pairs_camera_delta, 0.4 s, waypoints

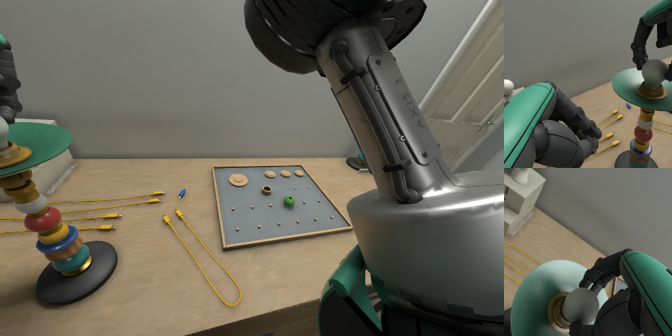R -319 -56 207, -15 81 57, -19 -59 79, 39, tips 14 19 124, 24 73 125, 6 73 125, -10 43 56, -22 42 51. L -474 -7 146, 46 61 65, -5 75 -66, 0, tips 13 -41 123, 22 -49 125, 4 -51 125, -12 -51 122, -28 -53 109. Base. Head -41 24. Camera 466, 15 -82 -56

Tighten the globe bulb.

R: position x=+0 y=+4 z=+2 rotation rx=-5.9 ry=+35.0 rz=+22.3 grip=-15 thumb thumb_x=+2 thumb_y=+13 thumb_z=-2 index index_x=-1 index_y=-6 index_z=-1 middle middle_x=+0 middle_y=-5 middle_z=-1 ring ring_x=-1 ring_y=-1 ring_z=+0 little little_x=+0 little_y=+0 little_z=+0 | L: position x=-1 y=+0 z=+1 thumb thumb_x=+1 thumb_y=-3 thumb_z=+0 index index_x=+1 index_y=-3 index_z=+0 middle middle_x=+0 middle_y=+0 middle_z=+0 ring ring_x=+0 ring_y=-1 ring_z=+0 little little_x=+0 little_y=+0 little_z=+0 | base forward=+0 left=+0 turn_left=+0.0
